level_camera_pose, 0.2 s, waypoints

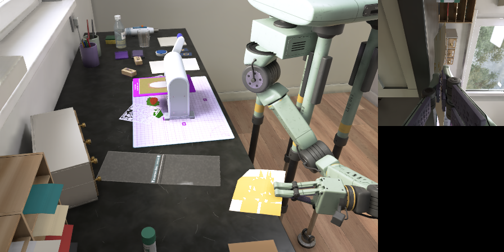R 237 587 564, -99 0 14, 0 -100 0, 0. Camera 1507, 0 56 83, 100 0 0
R559647391401500514500400500000

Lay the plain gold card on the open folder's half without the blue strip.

R557641392402502519499400502000
